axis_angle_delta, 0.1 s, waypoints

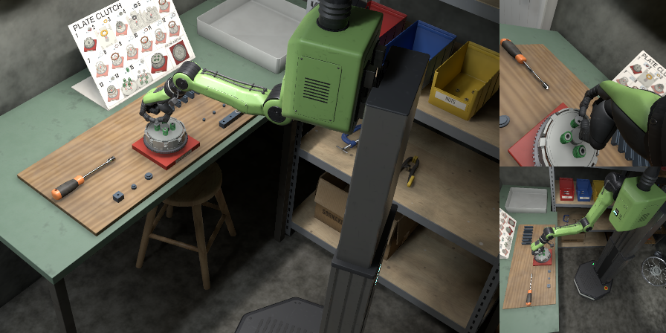R 586 -175 965, 0 0 -100, 100 -6 0, 0, tips 12 37 107, 23 53 109, 7 45 70, -10 42 62. Base. Camera -223 1238 2317, 24 -68 -69, -93 -37 4

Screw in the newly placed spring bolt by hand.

position: -0.2 0.1 -0.1; rotation: -0.19 0.89 0.41 0.9; gripper: 0.0; thumb: 0.8 0.6 -0.4; index: -0.1 -0.7 -0.4; middle: 0.0 0.0 -0.1; ring: 0.0 0.0 -0.1
base: 0.0 0.0 0.0
